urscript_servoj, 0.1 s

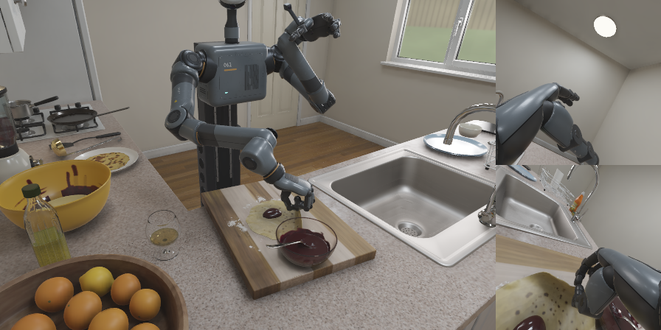R joints 45 34 -32 70 70 -54 -27, 724 -157 75, 11 12 -99, 66 73 16, 0, tips 17 36 107, 24 48 108, 6 44 67, -13 42 60. L joints 52 22 -29 126 1 -73 107, 563 -29 549, 55 -81 -21, -81 -47 -36, 96, tips 17 13 122, 29 -106 124, 6 -107 125, -18 -107 121. Torso joints 761. Camera 1288 -695 602, -76 48 -45, 53 85 1
servoj([0.7887, 0.6012, -0.5534, 1.2296, 1.2245, -0.9475, -0.4783]) # right
rq_move(255) # right
set_thumb([0.017, 0.036, 0.107]) # right
set_index([0.024, 0.048, 0.108]) # right
set_middle([0.006, 0.044, 0.067]) # right
set_ring([-0.013, 0.042, 0.060]) # right
servoj([0.9048, 0.3919, -0.5009, 2.2036, 0.0095, -1.2823, 1.8762]) # left
rq_move(0) # left
set_thumb([0.017, 0.013, 0.122]) # left
set_index([0.029, -0.106, 0.124]) # left
set_middle([0.006, -0.107, 0.125]) # left
set_ring([-0.018, -0.107, 0.121]) # left
set_torso([0.761])

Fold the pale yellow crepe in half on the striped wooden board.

rq_move(254) # right
set_thumb([0.017, 0.039, 0.106]) # right
set_index([0.024, 0.045, 0.106]) # right
set_middle([0.006, 0.044, 0.068]) # right
